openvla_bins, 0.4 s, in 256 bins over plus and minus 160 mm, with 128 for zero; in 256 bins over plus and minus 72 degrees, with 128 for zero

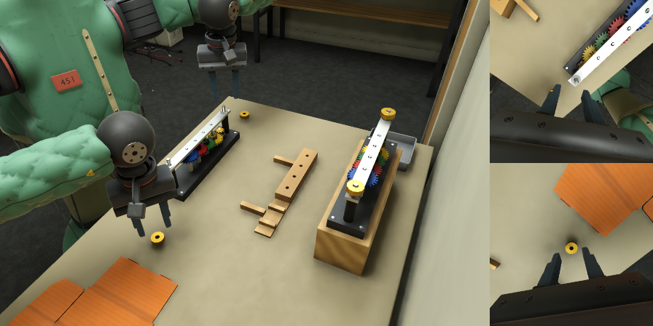R -176 119 717, 4 75 66, -91 30 -28, 40. L -48 -174 924, 4 75 66, -100 6 0, 40. Camera 606, -5 -75 -66

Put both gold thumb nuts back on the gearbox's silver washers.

128 127 128 128 128 128 94 157 116 186 126 104 106 93
